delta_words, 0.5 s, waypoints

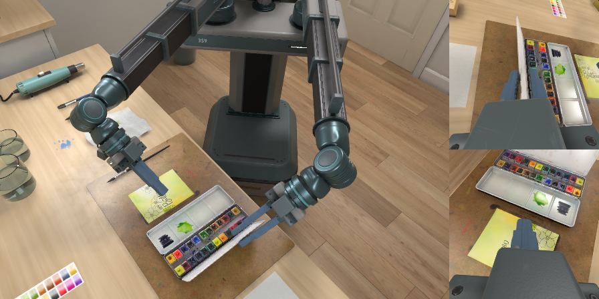R -147 683 448, 63 67 -39, -52 -1 -86, 0. L 39 660 319, -75 58 -32, -59 -36 72, 17. Camera 735, 0 76 64, 100 -1 0

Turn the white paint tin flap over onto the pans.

R down 1 tipaway 0 L left 15 up 5 away 20 tipnear 18 ccw 1 tipright 10 close 3
